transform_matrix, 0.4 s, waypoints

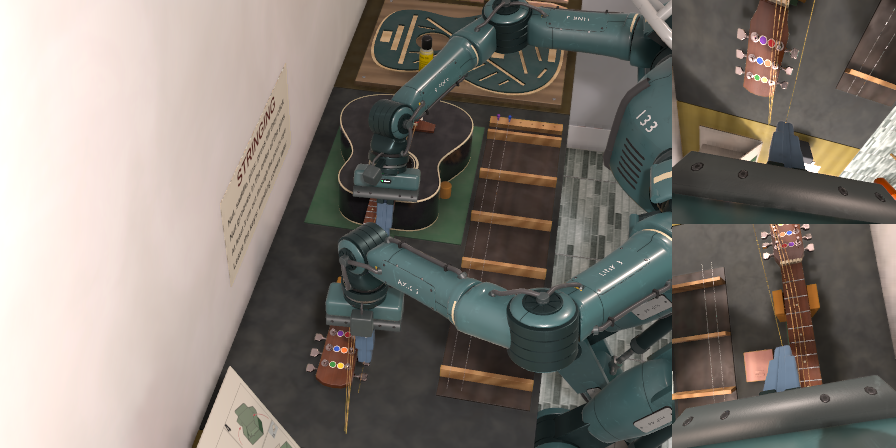R 516 54 830, -2 41 -91, 100 7 1, 0. L 490 340 854, -2 8 -100, -100 -7 1, 0. Base. Camera 284 1339 2086, 17 -71 -69, -98 -22 -2
right matrix: -0.069 0.997 -0.021 0.516 0.909 0.072 0.410 0.054 0.410 0.009 -0.912 0.830; gripper: 0.000
left matrix: 0.067 -0.998 -0.016 0.490 -0.994 -0.068 0.083 0.340 -0.084 0.011 -0.996 0.854; gripper: 0.000
base: 0.000 0.000 0.000

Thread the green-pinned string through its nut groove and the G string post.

right matrix: -0.021 1.000 -0.008 0.515 0.939 0.023 0.342 0.048 0.343 0.000 -0.939 0.830
left matrix: 0.050 -0.999 -0.013 0.493 -0.997 -0.050 0.052 0.333 -0.053 0.010 -0.999 0.853
